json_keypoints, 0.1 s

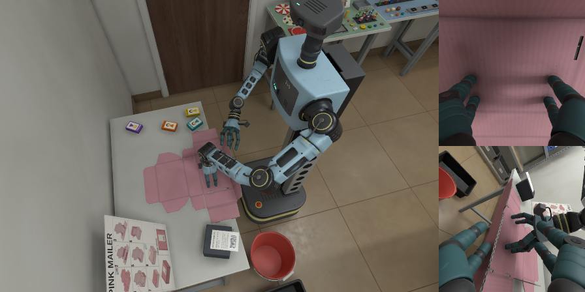R 323 -17 893, 41 84 -36, 50 13 86, 72, tips 18 -44 131, 19 44 131, -19 44 131, -19 -42 131. L 451 74 815, 0 0 -100, 3 100 0, 105, tips 19 60 131, 19 -60 131, -19 -60 131, -19 60 131. Base. Camera 542 646 2016, -13 -51 -85, -97 26 -1
{"right": {"points": [273.8, -117.1, 936.2, 300.2, -22.5, 853.3, 345.7, -10.6, 932.2], "thumb": [18.4, -44.2, 131.1], "index": [18.6, 43.8, 130.8], "middle": [-18.6, 43.8, 130.8], "ring": [-18.6, -42.2, 131.0]}, "left": {"points": [450.1, 74.5, 935.2, 452.6, 136.6, 815.1, 448.7, 12.1, 815.3], "thumb": [18.7, 60.5, 131.0], "index": [18.6, -60.3, 131.3], "middle": [-18.6, -60.1, 131.3], "ring": [-18.6, 59.8, 131.3]}, "base": [0.0, 0.0, 0.000]}

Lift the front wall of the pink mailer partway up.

{"right": {"points": [275.2, -116.9, 935.8, 301.3, -22.3, 852.9, 347.0, -10.4, 931.8], "thumb": [18.4, -43.9, 131.1], "index": [18.6, 44.1, 130.8], "middle": [-18.6, 44.1, 130.8], "ring": [-18.6, -45.2, 131.0]}, "left": {"points": [449.4, 75.7, 925.9, 451.4, 137.1, 805.9, 447.3, 14.2, 806.0], "thumb": [18.6, 59.8, 131.3], "index": [18.6, -60.5, 132.0], "middle": [-18.6, -58.5, 131.7], "ring": [-18.6, 58.5, 132.0]}, "base": [-0.1, 0.0, 0.000]}
